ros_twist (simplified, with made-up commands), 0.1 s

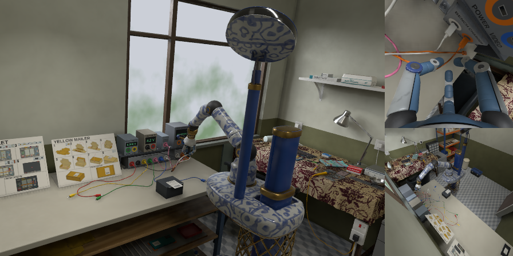R 698 -109 86, 33 -12 -93, 13 -97 18, 24, tips 0 -20 147, 17 10 146, -17 10 146. Base. Camera -876 1141 818, 75 -61 -26, -61 -79 9

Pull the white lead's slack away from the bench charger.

twist: {linear: {x: 0.005, y: 0.002, z: 0.001}, angular: {x: 0.00, y: 0.00, z: 0.00}}
gripper: {position: 0.024}
thumb: {thumb_x: 0.000, thumb_y: 0.000, thumb_z: 0.000}
index: {index_x: 0.000, index_y: 0.000, index_z: 0.000}
middle: {middle_x: 0.000, middle_y: 0.000, middle_z: 0.000}
cmd_vel: {linear: {x: 0.000, y: 0.000}, angular: {z: 0.00}}
